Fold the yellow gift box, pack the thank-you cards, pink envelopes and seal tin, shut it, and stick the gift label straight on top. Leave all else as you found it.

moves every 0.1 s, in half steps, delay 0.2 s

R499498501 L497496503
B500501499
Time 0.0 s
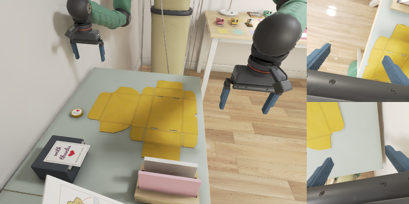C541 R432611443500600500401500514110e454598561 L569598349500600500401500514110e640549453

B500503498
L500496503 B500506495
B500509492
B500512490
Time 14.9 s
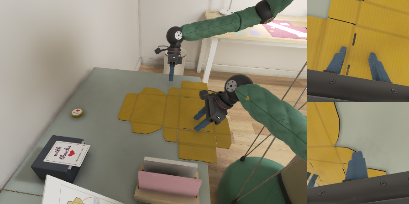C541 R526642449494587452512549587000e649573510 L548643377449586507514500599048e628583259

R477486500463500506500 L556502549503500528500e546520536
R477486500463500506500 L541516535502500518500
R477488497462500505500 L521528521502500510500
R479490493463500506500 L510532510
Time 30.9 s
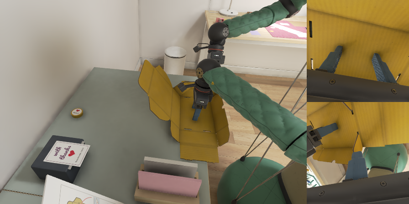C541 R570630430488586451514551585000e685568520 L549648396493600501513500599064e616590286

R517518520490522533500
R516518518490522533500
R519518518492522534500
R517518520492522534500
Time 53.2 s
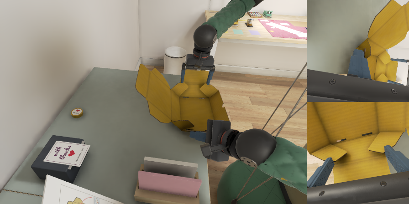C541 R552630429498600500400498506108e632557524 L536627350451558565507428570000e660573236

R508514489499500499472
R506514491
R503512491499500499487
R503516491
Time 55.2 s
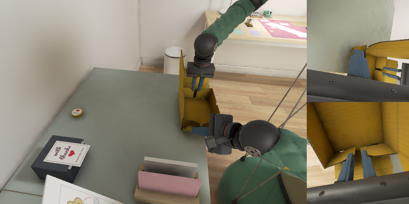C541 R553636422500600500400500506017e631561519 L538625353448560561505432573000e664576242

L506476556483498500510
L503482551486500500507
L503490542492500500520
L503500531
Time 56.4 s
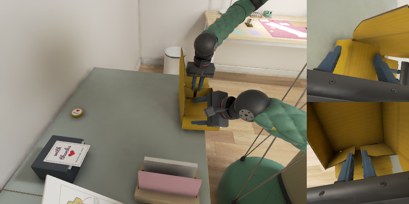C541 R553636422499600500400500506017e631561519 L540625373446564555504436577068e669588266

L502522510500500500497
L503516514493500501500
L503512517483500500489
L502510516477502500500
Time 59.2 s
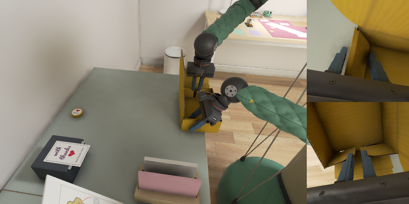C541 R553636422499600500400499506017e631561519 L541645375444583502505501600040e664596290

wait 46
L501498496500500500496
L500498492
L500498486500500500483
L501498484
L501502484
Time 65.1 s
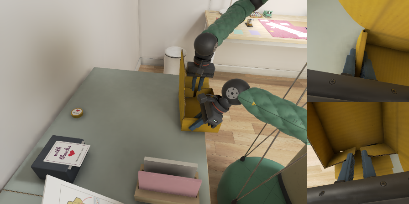C541 R553636422499600500400499506017e631561519 L540644373444583503505500600011e665595287

L500504497497498500495
hold
hold
L501502499499500507504
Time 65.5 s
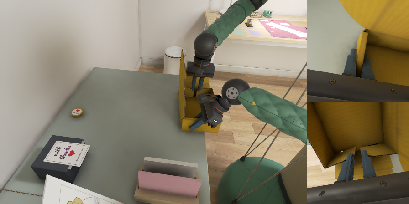C541 R553636422499600500400499506017e631561519 L540644372444583502505501600009e665595287

L501502499500500514508
L501502499500500520500
L503504497502498518500
L504510499500500511500
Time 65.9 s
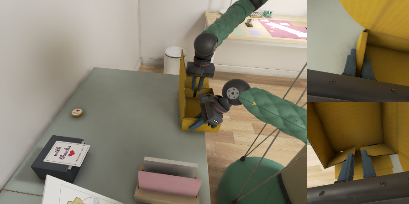C541 R553636422500600500400500506017e631561519 L540644372442581502505501600010e666595287

L506516500499500507500
L504516499
hold
L504512499
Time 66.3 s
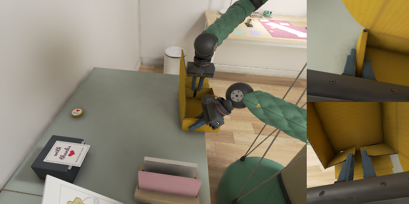C541 R553636422499600500400499506017e631561519 L540645372435576502505501600009e669595287

hold
hold
L503510500500500503490
hold
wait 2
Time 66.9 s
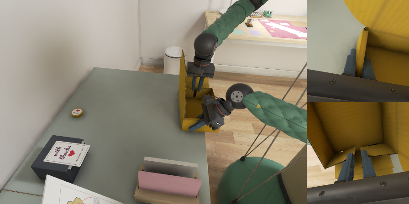C541 R553636422499600500400499506017e631561519 L540645372435576502505501600010e669595287

R503498506499502499500
R503472517496506499500
R503454525490512499492
R503446525486520500500
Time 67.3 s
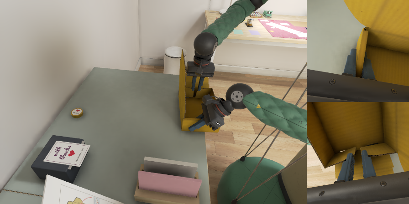C541 R553636423500600499400500507017e631561519 L540645372435576502505501600009e669595287

R506452523482526499489
R506456520480530497500
R504458521480532497500
R504460518477534497500
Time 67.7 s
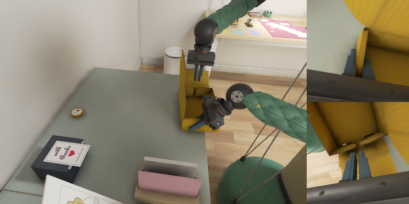C541 R554625429500599488402502522006e637557526 L540645372435576502505501600009e669595287

R503468523477532497494
R503476525477534497500
R503486528480534497500
R503494528480532497500
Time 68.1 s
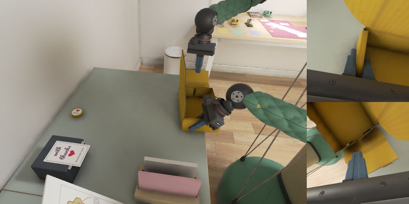C541 R554618434497596473410510544000e646554533 L540645372435576502505501600009e669595287

R500498531477532497500
R499498530477532497500
R500498531479534499500
R502496530479534499500
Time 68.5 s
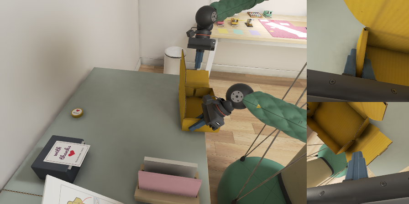C541 R554617439492592461422518560000e657551537 L540645372435576502505501600009e669595287

R500498531479532499500
R499498530479532499500
R500498531477532497500
R499496533477534497500e548494505
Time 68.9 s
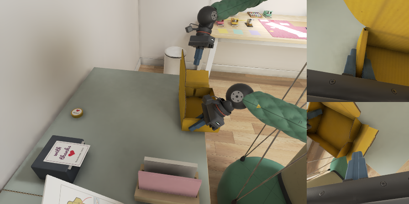C541 R554617447481584449440531574000e667548541 L540645372435576502505501600009e669595287

R499496533480534497500
R500498531479534499500
R496504527479532499500
R490516519477534497500
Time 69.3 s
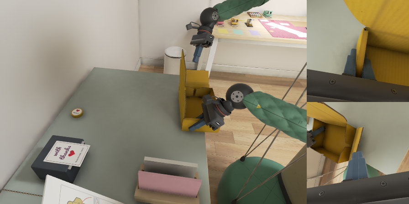C541 R554617454470576443460544580000e677546542 L540645372435576502505501600009e669595286

R486526511477534497500
R483530506479532499500
R483532503480532497500
R483532503482532499500
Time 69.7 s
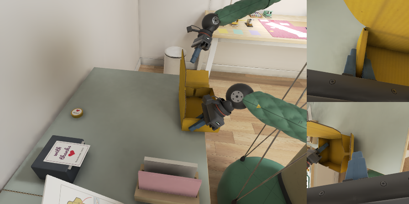C541 R552621458457567439480558579000e685548540 L540645372435576502505501600009e669595287

R481530487484528499500
R476528462484524499500
R475516448490518499500
R482498446497512500500
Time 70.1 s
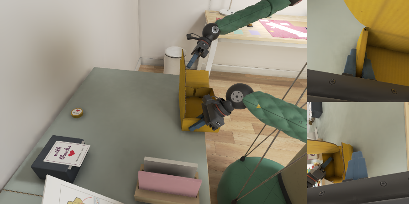C541 R547628457446560441497569573000e689556533 L540645372435576502505501600009e669595287

R491478452504506501500
R498464451508502500500
R498460448511500500500
R498464445514500500500
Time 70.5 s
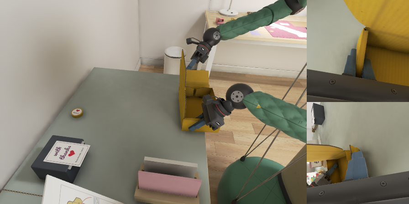C541 R544627447441559445503570572000e689565523 L540645372435576502505501600009e669595287

R496470441517500500500
R498474439518500498500
R498482445514500500510
R499492455508500500500
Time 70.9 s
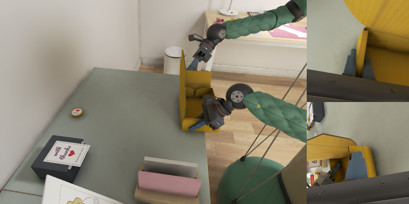C541 R543620435442565451503562579000e690572514 L540645372435576502505501600009e669595287

R501502467500500500527
R501510479
R500514480494500500518
R501516482492500500500
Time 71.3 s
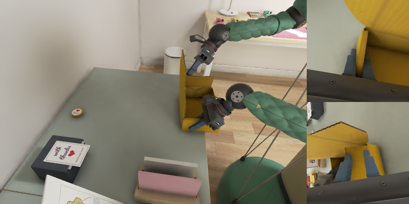C541 R543620427442567454503558581027e688577506 L540645372435576502505501600009e669595287

R501518482492500500516
R501524487492500500500
R501526490492500500516
R501528496493500501500
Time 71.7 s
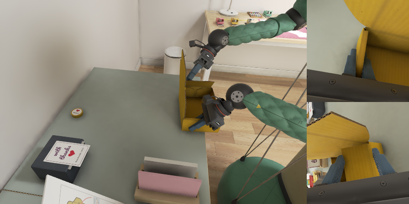C541 R543624424442565451503563578059e688579504 L540645372435576502505501600009e669595287

R501524490497500500500
R501518487507500499500
R500514483517500500492
R500510483523500500500
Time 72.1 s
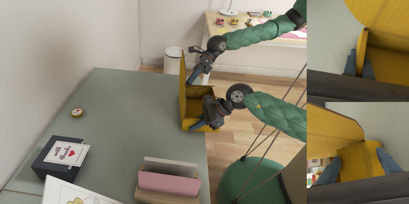C541 R543629423442562448503566575075e688579503 L540645372435576502505501600009e669595287

R500510486524500498487
R501510490524500498500
R501510493524500498500
R501510493523500500500
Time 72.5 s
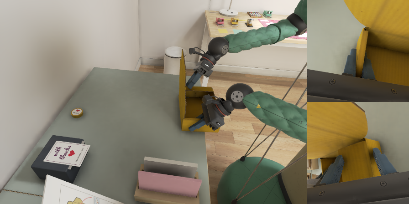C541 R542631420442570459504553585062e688583497 L540645372435576502505501600009e669595287

R500510494524500498500
R501508496524500498500
R500506497523500500497
R501506499524500498500
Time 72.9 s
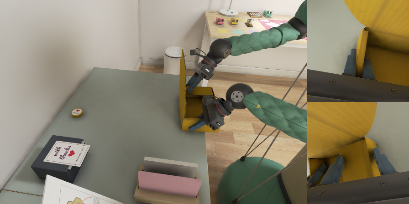C541 R542634420443576471504538592062e687586490 L540645372435576502505501600009e669595287

R501506501524500498500
R500506500524500498500
R500508500524500498497
R501512501524500498500
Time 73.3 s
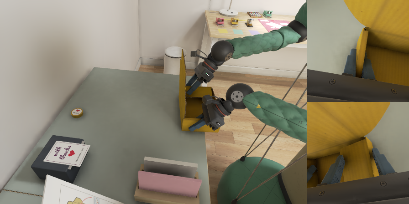C541 R542635420443581484504523597059e686588486 L540645372435576502505501600009e669595287

R501516501523502500496
R501518501523500500500
R501524504520500500493
R500534511513500498500
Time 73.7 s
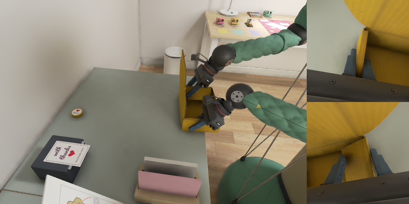C541 R542638420444583497504506600052e684590481 L540645372435576502505501600009e669595287

R501534507506500500500
R501518504
hold
hold
